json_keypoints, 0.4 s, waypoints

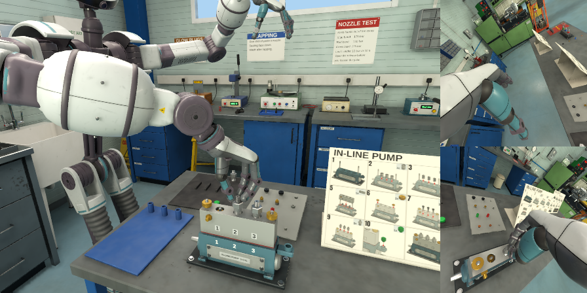R 685 -252 214, 1 -1 -100, 72 70 0, 8, tips 22 44 153, 33 73 155, 9 72 155. L 637 371 631, -1 0 -100, -96 -27 1, 119, tips 21 14 152, 30 -130 154, 6 -130 154. Base. Camera 873 -817 540, -36 88 -32, 93 37 -3
{"right": {"points": [684.4, -250.4, 333.9, 675.1, -261.7, 214.0, 695.5, -241.9, 213.9], "thumb": [21.6, 43.7, 152.7], "index": [33.5, 72.6, 154.9], "middle": [8.9, 72.4, 154.7]}, "left": {"points": [637.9, 370.7, 751.4, 570.3, 351.7, 631.8, 704.0, 389.7, 630.9], "thumb": [21.5, 13.6, 151.9], "index": [29.9, -129.6, 153.6], "middle": [5.8, -130.1, 154.5]}, "base": [0.0, 0.0, 0.000]}

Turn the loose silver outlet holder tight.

{"right": {"points": [685.5, -251.1, 333.9, 681.1, -265.0, 214.0, 690.9, -238.3, 213.9], "index": [33.4, 72.9, 154.5], "middle": [8.8, 73.0, 154.6]}, "left": {"points": [638.3, 370.5, 750.6, 570.6, 351.6, 631.1, 704.3, 389.5, 630.1]}, "base": [0.1, -0.1, 0.000]}
